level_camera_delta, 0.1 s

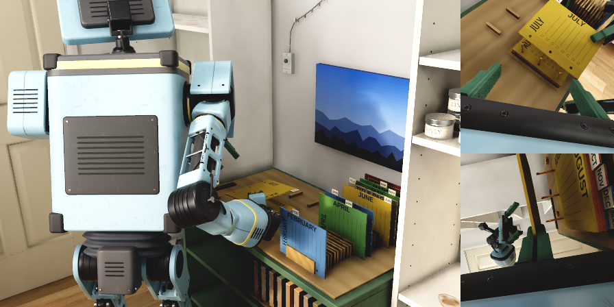R 42 701 1472, -15 10 98, 6 99 -9, 3. L -34 640 1678, 63 70 -35, -48 -1 -88, 110. Base. Camera 817, -1 34 94, 100 4 0

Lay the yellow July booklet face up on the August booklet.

R501503514500499500497 L500500500 B500500500
